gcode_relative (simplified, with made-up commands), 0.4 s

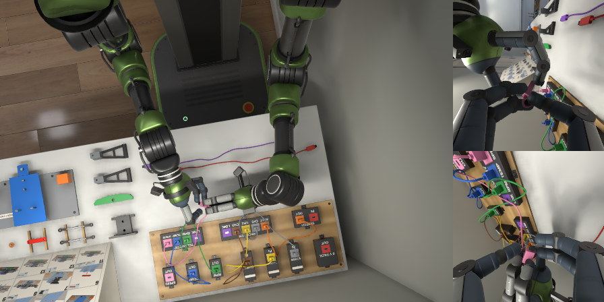R 502 -92 113, 50 39 -77, -87 22 -45, 20, tips 0 -19 129, 12 18 130, -12 19 131. L 505 -85 128, 5 -98 -18, 4 18 -98, 0, tips 0 7 127, 12 -10 131, -12 1 127. Base. Camera 461 -22 1401, -7 2 -100, 18 98 0

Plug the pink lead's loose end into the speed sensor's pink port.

T1 G91 G1 X-24.0 Y-24.1 Z12.3 A2.4 B2.6 C-6.9 S20.5
T2 G91 G1 X11.0 Y-8.6 Z-0.3 A2.2 B-2.6 C-2.4 S0.0
